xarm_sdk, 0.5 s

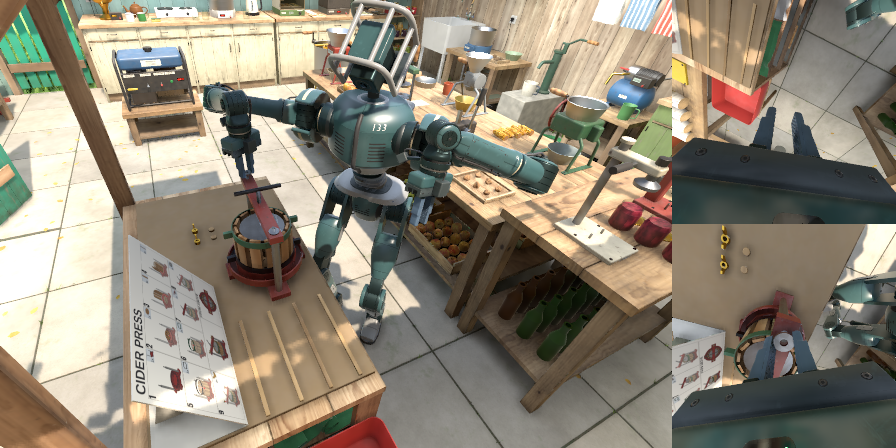R 370 -266 283, 0 4 -100, -99 16 0, 25. L 393 273 318, 26 0 -97, -84 49 -23, 24. Base. Camera 1095 348 846, -71 -30 -64, -42 90 5
right.set_servo_cartesian([370.3, -265.7, 282.5, 179.8, 2.2, -99.1])
right.set_gripper_position(193)
left.set_servo_cartesian([392.6, 273.2, 317.6, -166.8, 7.6, -118.6])
left.set_gripper_position(182)
base.move(0.0, 0.0, 0.0)

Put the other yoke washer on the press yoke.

right.set_servo_cartesian([370.3, -265.8, 275.6, 179.7, 2.6, -99.2])
right.set_gripper_position(130)
left.set_servo_cartesian([392.6, 273.4, 317.5, -166.8, 7.6, -118.6])
base.move(0.1, 0.0, 0.0)
